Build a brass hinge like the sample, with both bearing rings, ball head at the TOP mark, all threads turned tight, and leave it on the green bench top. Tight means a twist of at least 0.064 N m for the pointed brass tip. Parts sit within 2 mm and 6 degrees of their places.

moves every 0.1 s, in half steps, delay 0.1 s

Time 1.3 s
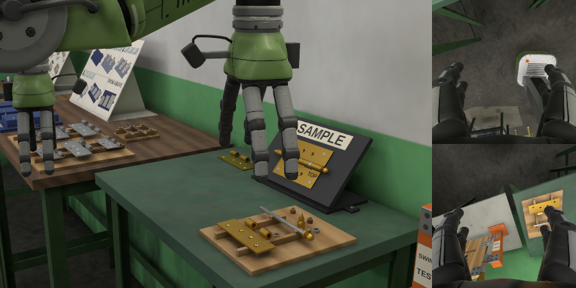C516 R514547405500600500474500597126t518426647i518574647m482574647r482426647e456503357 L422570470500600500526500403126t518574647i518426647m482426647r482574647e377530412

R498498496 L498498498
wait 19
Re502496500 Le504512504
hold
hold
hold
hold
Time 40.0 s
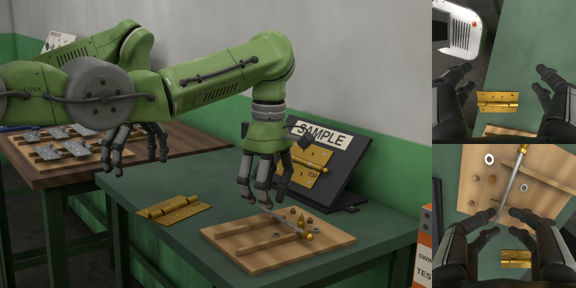C516 R525589468499600500441500419015t518482645i518513645m482513645r482487645e458533430 L459586512500600500567500574104t518560647i518440647m482440647r482560647e385540496

R535498487500456500500t500497502i500507503m500507503r500492503
R535500489500456500500
R535500489500456498500
R535500489500454498500r500498500
R535502487500456498500i500501500m500501500
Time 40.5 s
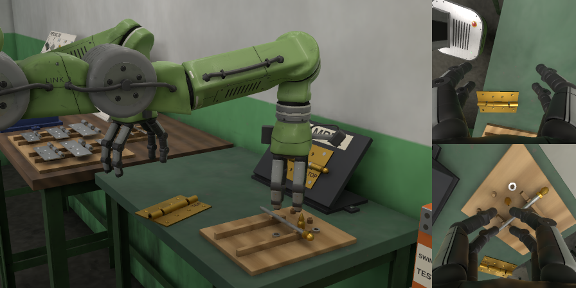C516 R536589465499600500484500401019t518482647i518517647m482517647r482482647e468528432 L459586512500600500567500574104t518560647i518440647m482440647r482560647e385540496

R535504487500456498500
R535504489500456500500
R535504489500456500500
R531504488502460498500
R527502490502466498500
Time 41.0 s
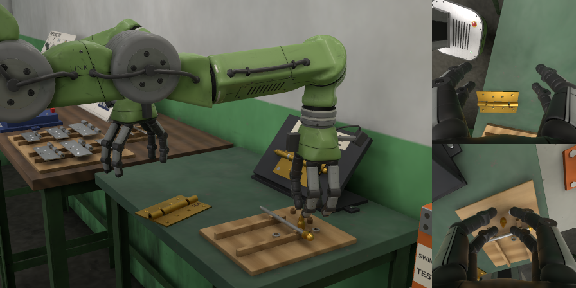C516 R547591462499600500526500403020t518482647i518518647m482518647r482482647e476523432 L459586512500600500567500574104t518560647i518440647m482440647r482560647e385540496

R519500493500474498500
R510500495500484498500
hold
hold
R496498500500500500500
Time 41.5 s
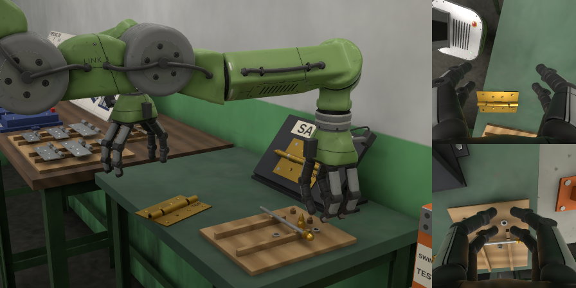C516 R551591460500600500542500409020t518482647i518518647m482518647r482482647e479522432 L459586512500600500567500574104t518560647i518440647m482440647r482560647e385540496

hold
R498498500500504500500
R496498496500520500500e498516498 Le502498500
R493498491500532500500
R493500491500526500500
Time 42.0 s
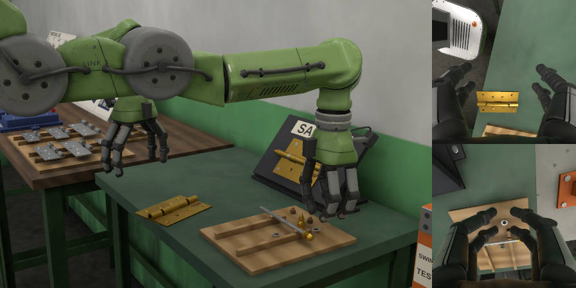C516 R550592459499600500530500405020t518482647i518518647m482518647r482482647e478524431 L459586512500600500567500574104t518560647i518440647m482440647r482560647e385539496

hold
R496498500
hold
R496500500
R498512500
R498522500
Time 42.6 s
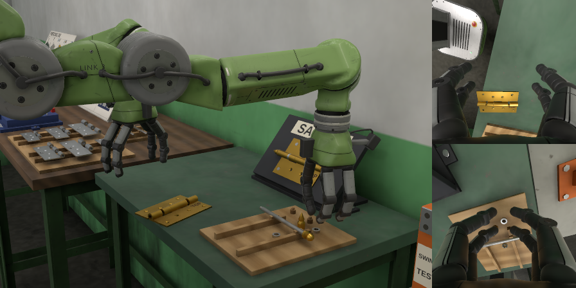C516 R550592459499600500525500403020t518482647i518518647m482518647r482482647e478525431 L459586512500600500567500574104t518560647i518440647m482440647r482560647e385539496

R496524500
R496522500
R496518500
R498510500
R498506500
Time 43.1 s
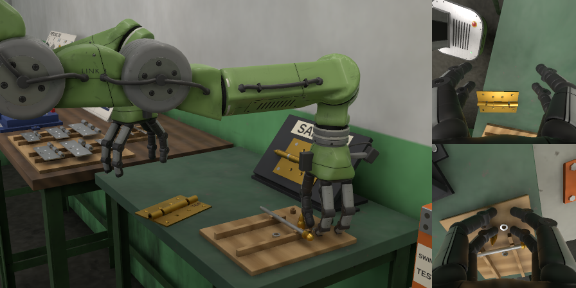C516 R550598459499600500525500403020t518482647i518517647m482518647r482482647e478527431 L459586512500600500567500574104t518560647i518440647m482440647r482560647e385539496

Ri500501500
hold
hold
R498502500t500505500i500496500m500495500r500504500
R500498500
Rt500505500i500496500r500505500
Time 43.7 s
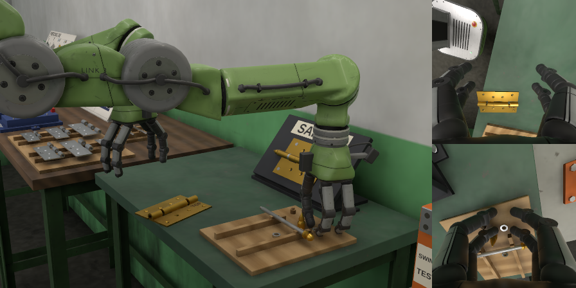C516 R550598459500600500525500403019t518483647i518517646m482517646r482482646e478527431 L459586512500600500567500574104t518560647i518440647m482440647r482560647e385539496

Rt500505500i500496500m500495500r500505500
Rt500505500i500496500m500495500r500505500
Rt500505500i500496500m500498500r500500501
Rt500505500i500495500m500501500r500499500
Rt500505500i500496500
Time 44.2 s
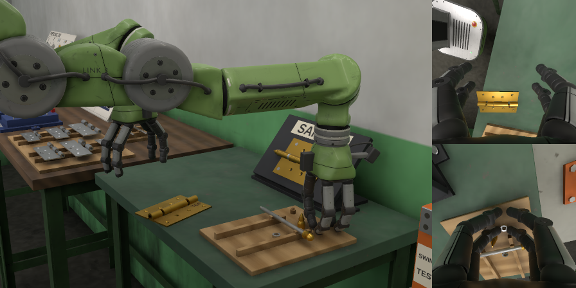C516 R550597459500600500525500403004t518491647i518511646m482512647r482487647e479527431 L459586512500600500567500574104t518560647i518440647m482440647r482560647e385539496

Ri500495500
R498498500t500501500i500499500m500498500r500502500
Rt500503498i500494497m500493497r500507497
Rt500505497i500492496m500490496r500510496
hold
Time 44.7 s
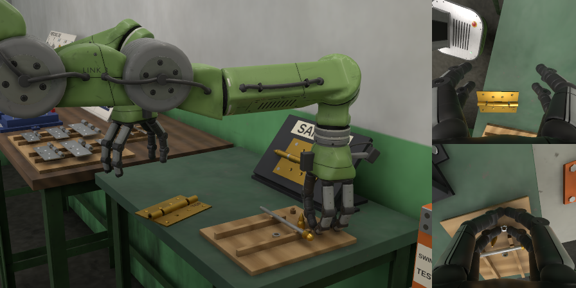C516 R550597459499600500525500403000t518495647i518507646m482511646r482489646e479527431 L459586512500600500567500574104t518560647i518440647m482440647r482560647e385539496

Rt500506498i500492497m500493498r500507498
Rt500507497i500490496m500492497r500508497
Rt500508496i500489495m500490496r500510496
Rt500508496i500488495m500489496r500511496
Rt500508496i500487494m500489495r500511495
R496496500t500506497i500491496m500493497r500507497
R496486500t500502499i500497498m500497499r500503499
R496458502498502496500
R490438503499504490500t500502499
R471448512498514476500
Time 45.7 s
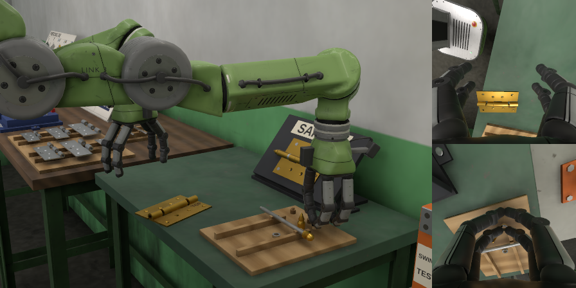C516 R550592460502600500524499403000t518495646i518508646m482509646r482491646e476526431 L459586512500600500567500574104t518560647i518440647m482440647r482560647e385539496

R450470518497524462500
R438482525498524452500t500502499
R433486529501518444500
R434492527505506440500
R436496525509494441500
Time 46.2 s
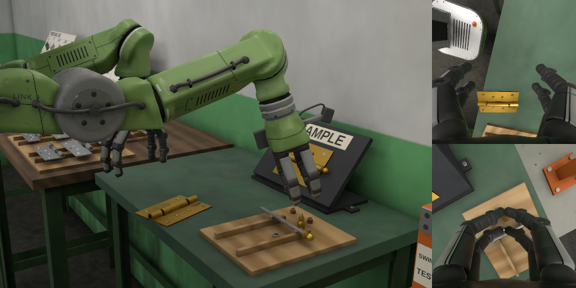C516 R539585465537593496507493400000t518495646i518508646m482509646r482491646e451539427 L459586512500600500567500574104t518560647i518440647m482440647r482560647e385539496

R438500525511486441500
R438502523513480441500
R438502523515474441500
R438504525515470443500
R434506527514466447500
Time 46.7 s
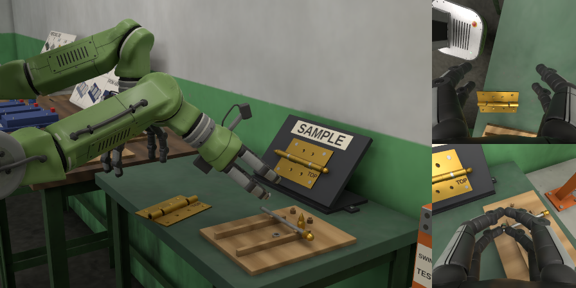C516 R524584472579560513518497402000t518495646i518508646m482509646r482491646e420554409 L459586512500600500567500574104t518560647i518440647m482440647r482560647e385539496

R434508527516460449500
R429512528518456453500
R421514532519454459500
R425514530518458471500
R442514525513468483500
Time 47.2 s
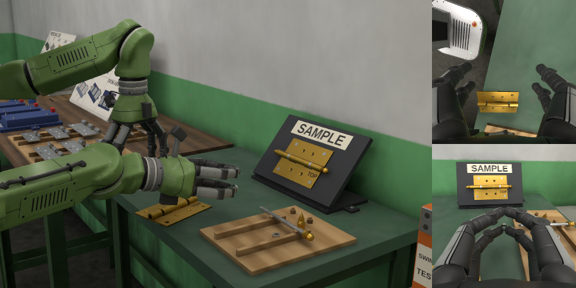C516 R506585480586518548550497413000t518495646i518508646m482508646r482491646e405561390 L459586512500600500567500574104t518560647i518440647m482440647r482560647e385539496

R454512522509476489500
R456512521509480491500
R456512519509480493500
R446520526508478495500i500497499
R439528529508480499500
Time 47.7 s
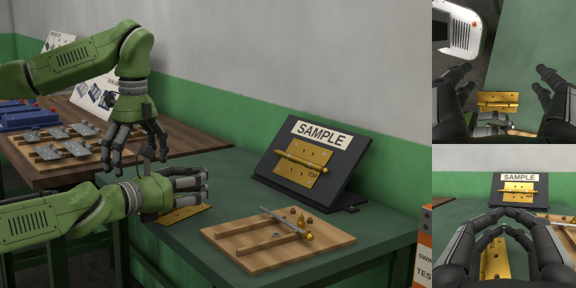C516 R492588487574503568568498426000t518495646i518508646m482508646r482491646e401567384 L459586512500600500567500574104t518560647i518440647m482440647r482560647e385539496

R458524519506488500500
R483516507502494500500
R494506502
hold
hold
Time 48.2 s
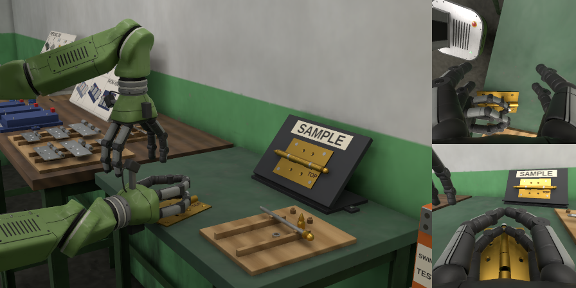C516 R484593491567500575575500433000t518495646i518508646m482509646r482491646e403567383 L459586512500600500567500574104t518560647i518440647m482440647r482560647e385539496

hold
R502500498496504504500
R500500498489504509500
hold
R496498502
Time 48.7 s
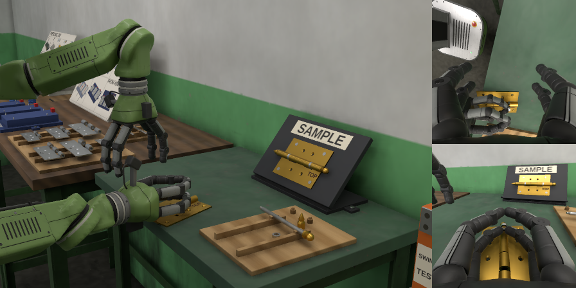C516 R484594491568506573573500432000t518495646i518508646m482509646r482491646e403567382 L459586512500600500567500574104t518560647i518440647m482440647r482560647e385539496

R498502502i500496499
hold
hold
hold
R498500498
R498502498
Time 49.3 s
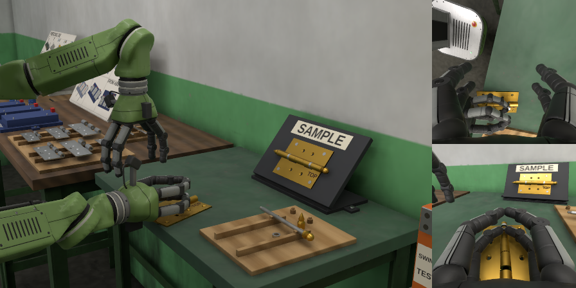C516 R484594491568507573574500432000t518495646i518508646m482509646r482491646e403567382 L459586512500600500567500574104t518560647i518440647m482440647r482560647e385539496

R498502500
R500502500
hold
hold
R498500500
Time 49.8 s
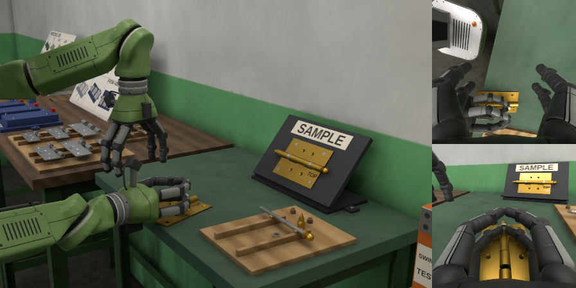C516 R484595491568507573574500432000t518495646i518508646m482509646r482491646e403567382 L459586512500600500567500574104t518560647i518440647m482440647r482560647e385539496

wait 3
Rt500501499i500498499m500498499r500502499
Rt500495500i500503500m500503500r500498500
Rt500488500i500510500m500508501r500493501
Rt500487500i500511500m500509501r500491501
Rm500507501
Rt500497500
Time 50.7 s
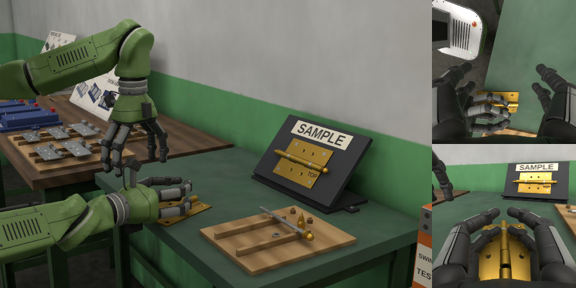C516 R484595491568507573574500432014t518484646i518515646m482515646r482485646e403567382 L459586512500600500567500574104t518560647i518440647m482440647r482560647e385539496

hold
hold
R500502498496500504500i500499500
R500502498489498509500
R498502498487498511500
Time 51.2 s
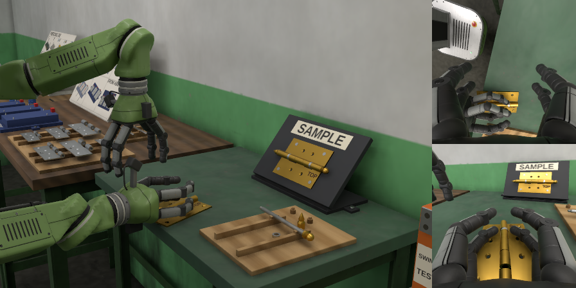C516 R484595491567510573574500432021t518481646i518519646m482518647r482482647e403566382 L459586512500600500567500574104t518560647i518440647m482440647r482560647e385539496

R496500500489498511500
R496502500491498507500
R498504500494498504500
hold
R498500500500500502500
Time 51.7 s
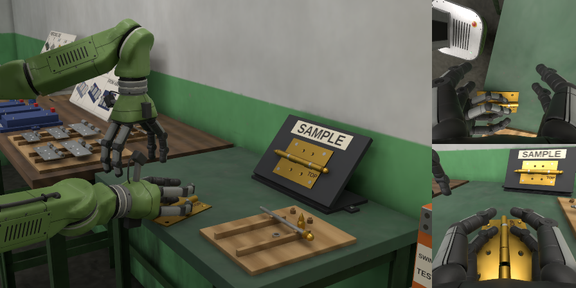C516 R484596491565520573575499434021t518481646i518518646m482518647r482482647e403562383 L459586512500600500567500574104t518560647i518440647m482440647r482560647e385539496

hold
hold
Rt500504500i500497500m500495500r500504500
Ri500496500r500505500
Rt500504500m500494500r500505500
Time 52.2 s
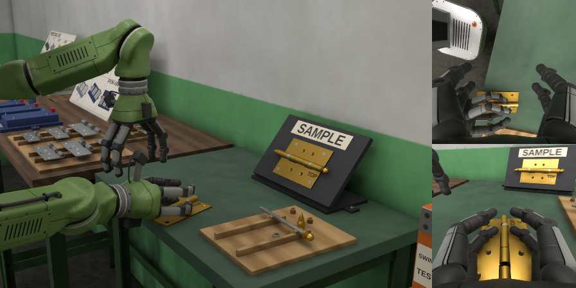C516 R484597491565521573575500434017t518483646i518517646m482516647r482483647e403562383 L459586512500600500567500574104t518560647i518440647m482440647r482560647e385539496

Rt500504501i500496501m500494500r500505500
Rt500504501i500496501m500499500r500505500
Rt500505500i500495500r500501500
Rt500506499i500494499m500500499
Rt500506499i500494499
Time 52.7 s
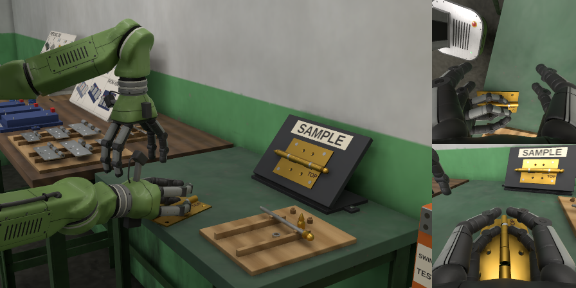C516 R484596491565521573575500434003t518491647i518510647m482514647r482487647e403562383 L459586512500600500567500574104t518560647i518440647m482440647r482560647e385539496

R500500500t500505500i500495500
Rt500501500i500498500m500496499r500504499
Rt500503498i500494497m500491497r500509497
Rt500502498i500496497m500493498r500507498
hold
Rr500506498
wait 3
R500500502
R502500502
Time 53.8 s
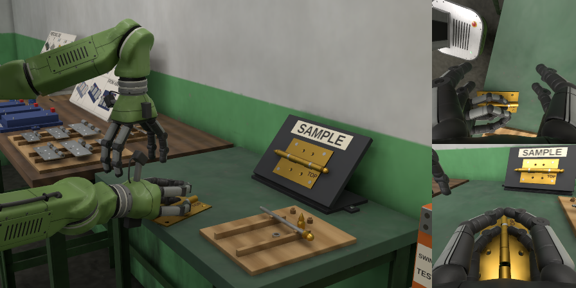C516 R484597491565521573575500434000t518494646i518507646m482513647r482488647e403562383 L459586512500600500567500574104t518560647i518440647m482440647r482560647e385539496

R502500502
hold
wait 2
R500498502t500500499i500498499m500495498r500505498
R500496502t500496500i500502500m500498499r500502499
R500488500t500492501i500507501m500502500r500498500
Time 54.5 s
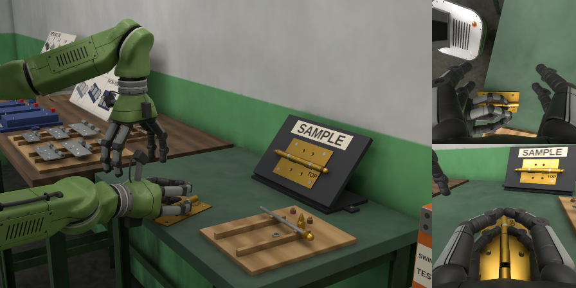C516 R484596491565521573575500434000t518493646i518507646m482513647r482488647e403562383 L459586512500600500567500574104t518560647i518440647m482440647r482560647e385539496

R502476498502502500500t500492501i500509501m500503500r500497500
R513462487505510510500r500496500
R524456474510520523500
R533462465515528533500r500499500
R537472463519536540500
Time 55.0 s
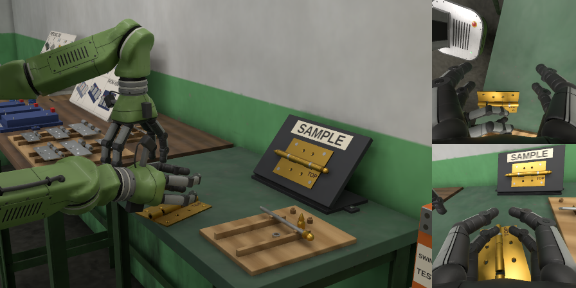C516 R488589487569525568567513427015t518484647i518516647m482516647r482484647e402555383 L459586512500600500567500574104t518560647i518440647m482440647r482560647e385539496

R533482469521540542500
R528486472521540542500
R526488474523540540500
R526490476523542540500
R524490478523544540500
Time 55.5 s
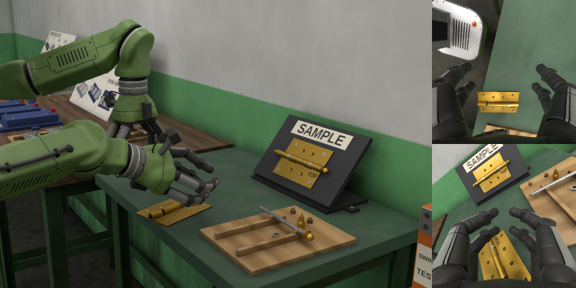C516 R497585479577542548526548416016t518484647i518516647m482516647r482484647e403551386 L459586512500600500567500574104t518560647i518440647m482440647r482560647e385539496

R524490478521544538500
R524492478521544536500
R522494480521544534500
R522494480521546534500
R522494480521546534500
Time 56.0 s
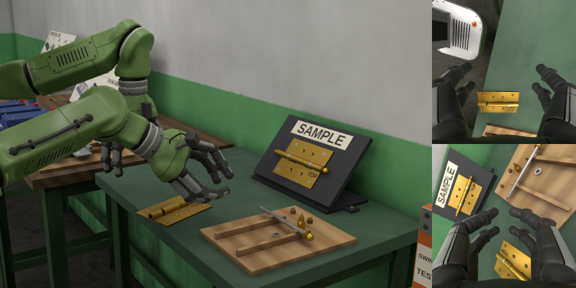C516 R504584472573563526468566432016t518484647i518516647m482516647r482484647e409551396 L459586512500600500567500574104t518560647i518440647m482440647r482560647e385539496

R522494480522546532500
R520496480522548532500
R520496480520550532500
R522496482520550530500
R520498482518550528500
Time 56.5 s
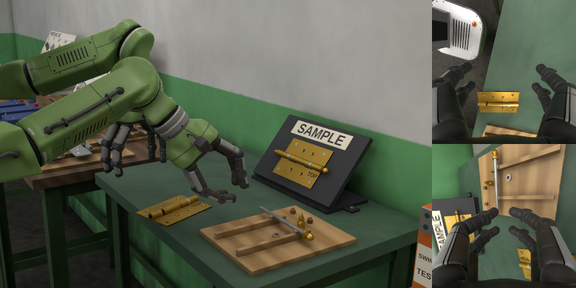C516 R509584467562578511429561466016t518484647i518516647m482516647r482484647e416551405 L459586512500600500567500574104t518560647i518440647m482440647r482560647e385539496

R520498482518552528500
R520498480518552528500
R522498480516552527500
R522500482516552527500
R520502482516552527500
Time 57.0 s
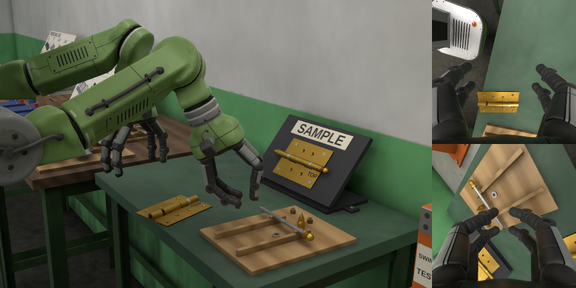C516 R515584461542591500410542515016t518484647i518516647m482516647r482484647e428548415 L459586512500600500567500574104t518560647i518440647m482440647r482560647e385539496

R520504480514552525500
R522508480512552525500
R522512480512554525500
R522514480510554525500
R522516478510554525500
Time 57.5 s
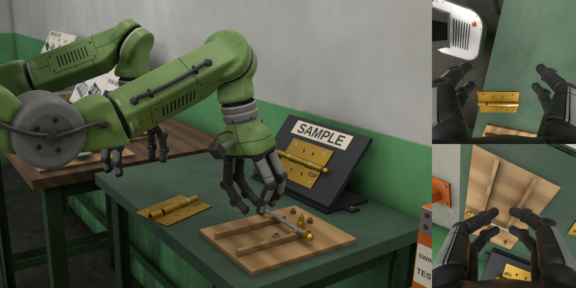C516 R520587456518598497424515563016t518484647i518516647m482516647r482484647e442544421 L459586512500600500567500574104t518560647i518440647m482440647r482560647e385539496

R520516480508550523500
R513512483507538517500
R509508489505526510500
R502502494502514506500
R498500500500504502500
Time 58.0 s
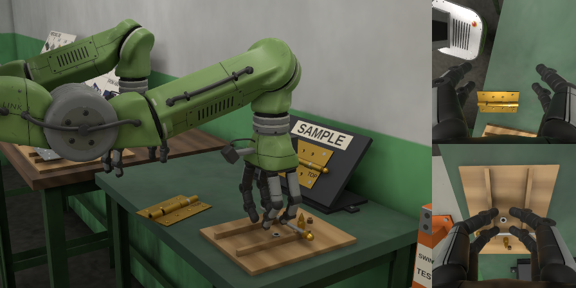C516 R524591452500600500450500587016t518484647i518516647m482516647r482484647e453542423 L459586512500600500567500574104t518560647i518440647m482440647r482560647e385539496

hold
R498498500
Rt500502500i500498500m500498500r500502500
R498504498t500504499i500495498m500494498r500505498
R498512498t500501500i500498500m500498500r500502500
R496518500
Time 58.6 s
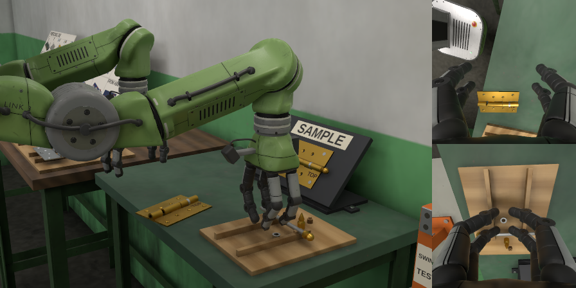C516 R524591451500600500450500587012t518486646i518514646m482514647r482486646e454542423 L459586512500600500567500574104t518560647i518440647m482440647r482560647e385539496

R496522500
R498520500m500501500
R498516500
R496508502
R494504505
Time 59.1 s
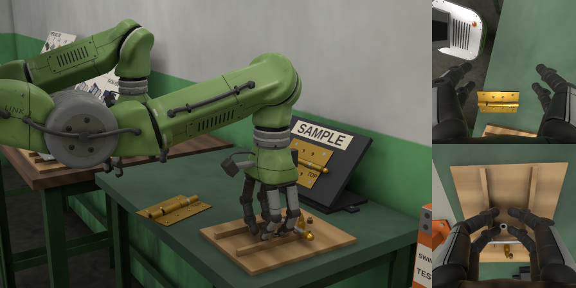C516 R524597452500600500450500587012t518486647i518514647m482514647r482487646e453545423 L459586512500600500567500574104t518560647i518440647m482440647r482560647e385539496

R493502507r500498500
R494504505
R494506505
R494506504r500499501
R496508502
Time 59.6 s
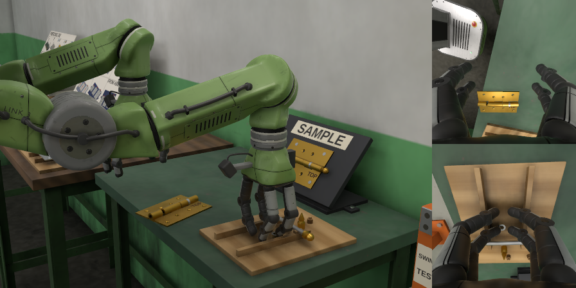C516 R523597453500600500450500587012t518486647i518514647m482514646r482486646e453545423 L459586512500600500567500574104t518560647i518440647m482440647r482560647e385539496

hold
Rr500499502e500514500
hold
hold
R496504500t500499500i500502500m500502500r500497502
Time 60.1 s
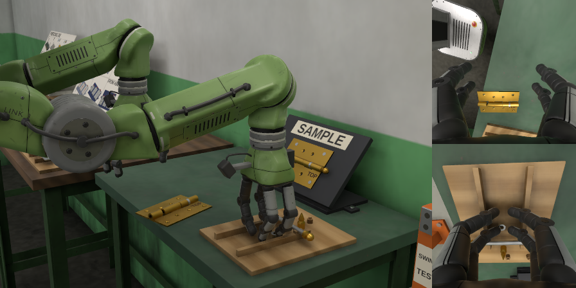C516 R523597453501600500450501587012t518486647i518514647m482514646r482486646e453546423 L459586512500600500567500574104t518560647i518440647m482440647r482560647e385539496

R498500500
R500500498t500499500r500497502
R500500496
Rr500498501
R498498496
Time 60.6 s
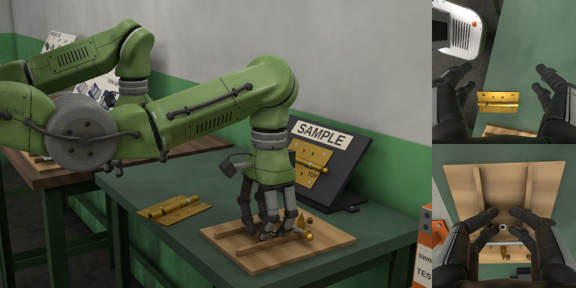C516 R523597453500600500450500587015t518485647i518516647m482516647r482484648e453546423 L459586512500600500567500574104t518560647i518440647m482440647r482560647e385539496

hold
R498500498r500498500
R498502502
R498502504r500498499
R496500504
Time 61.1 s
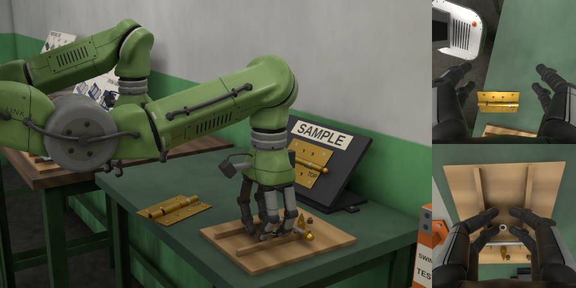C516 R523597453500600500450500587015t518485647i518516647m482516647r482484647e453546423 L459586512500600500567500574104t518560647i518440647m482440647r482560647e385539496

R496498504r500499500
R496498504
R496498504r500501500
Rr500502500
hold
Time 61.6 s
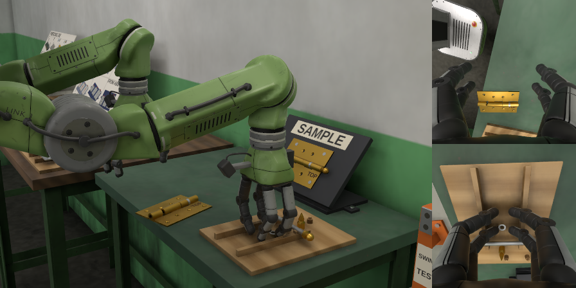C516 R523597454500600500450500587014t518485647i518515646m482515646r482483647e453546423 L459586512500600500567500574104t518560647i518440647m482440647r482560647e385539496

R498500498
R500500494
hold
R500498498
hold
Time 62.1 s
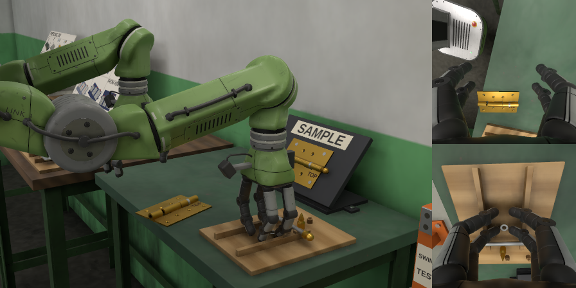C516 R523598453500600500450500587015t518485647i518516646m482515646r482485647e453546423 L459586512500600500567500574104t518560647i518440647m482440647r482560647e385539496

hold
R496500500
hold
R496504500
hold
R496506500
Rr500499500
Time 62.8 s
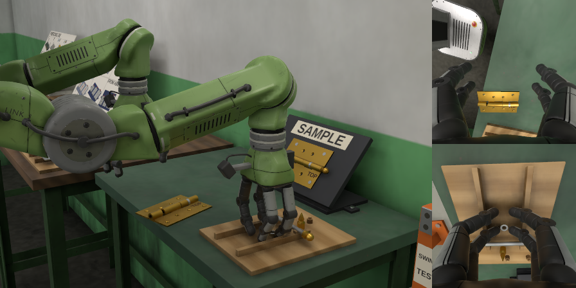C516 R523598453500600500450500587015t518485647i518515646m482515646r482485647e453546423 L459586512500600500567500574104t518560647i518440647m482440647r482560647e385539496

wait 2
R496502498t500505500i500496500m500496500r500504500
R496500498
R496498498t500505500i500496500m500496500r500505500
Rt500505500i500496500m500496500r500505500
Rt500505500i500496500m500501500r500499500
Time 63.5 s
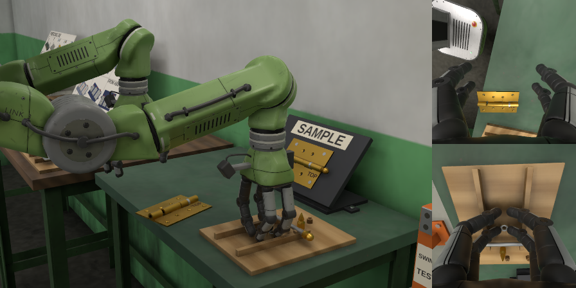C516 R523598453500600500450500587004t518491647i518511646m482512647r482488647e453546423 L459586512500600500567500574104t518560647i518440647m482440647r482560647e385539496

Rt500505500i500496500m500501500r500499500
Ri500495500
Rt500502500i500495500
Rt500503498i500496498m500495498r500506498
Rt500506497i500492496m500491497r500510497
Rm500491497r500509497
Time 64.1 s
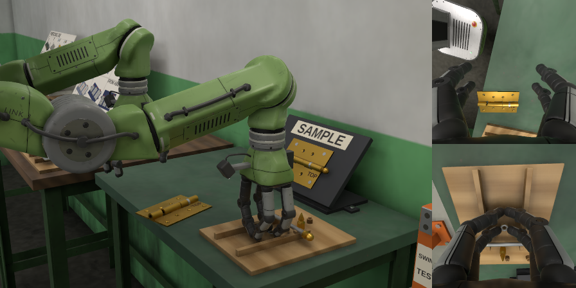C516 R523598453500600500450500587000t518495647i518507647m482512646r482489646e453546423 L459586512500600500567500574104t518560647i518440647m482440647r482560647e385539496

Rt500506497r500507497
Rt500507497i500491496m500493497r500507497
Ri500490495m500491496r500508496
Rt500508497i500489495m500490496r500510496
Rt500506497i500492496m500493497r500507497
Rt500502498i500497498m500497499r500502499
R498500498
R498496498t500502499
R498488500
R496462502500498498500
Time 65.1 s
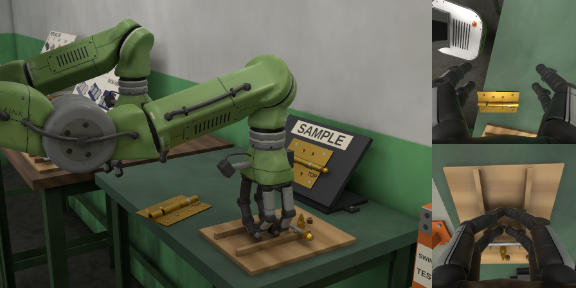C516 R523597453500600500450500587000t518495646i518508646m482509645r482491646e453546423 L459586512500600500567500574104t518560647i518440647m482440647r482560647e385539496

R492440503498492494500r500503499
R479448508491478481500
R467466515484464471500i500497499
R461480517481456464500
R463486517481454464500
